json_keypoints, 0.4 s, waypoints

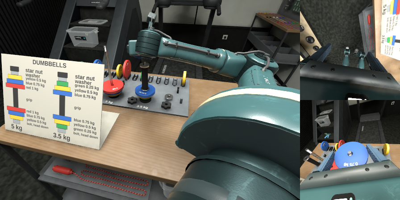R 489 -491 262, 67 -63 -41, -69 -73 0, 97. L 547 179 317, 0 0 -100, 0 -100 0, 110. Base. Head -49 39. Camera 86 -65 478, 51 -59 -63, -75 -66 0
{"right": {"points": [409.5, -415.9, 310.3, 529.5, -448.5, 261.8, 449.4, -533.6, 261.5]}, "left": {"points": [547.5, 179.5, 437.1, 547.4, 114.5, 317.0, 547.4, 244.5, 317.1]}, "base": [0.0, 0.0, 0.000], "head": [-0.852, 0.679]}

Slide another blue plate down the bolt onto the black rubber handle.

{"right": {"points": [408.9, -415.1, 268.8, 525.7, -451.4, 220.7, 452.4, -529.3, 220.5]}, "left": {"points": [547.1, 179.9, 437.3, 547.0, 114.9, 317.3, 547.1, 244.9, 317.3]}}
